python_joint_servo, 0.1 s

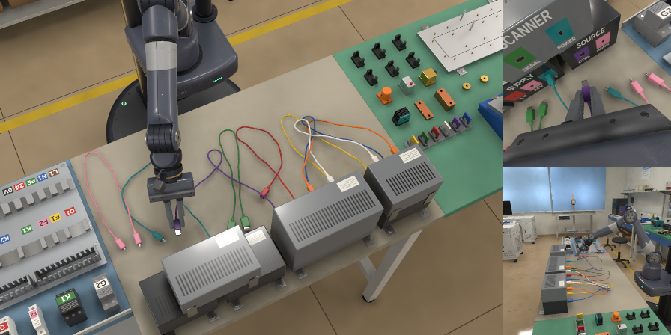R joints 25 38 77 11 26 -15, 644 -250 73, 61 -19 -77, -30 -95 -1, 15. Torso joints 356. Base. Camera 1267 -398 1503, -42 24 -88, 46 89 2
arm.servo_j([0.435, 0.669, 1.338, 0.197, 0.460, -0.270])
arm.gripper.move(0.015)
torso.move(0.356)
base.move(0.000, 0.000, 0.000)

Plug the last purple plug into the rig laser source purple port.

arm.servo_j([0.497, 0.729, 1.248, 0.436, 0.542, -0.638])
arm.gripper.move(0.000)
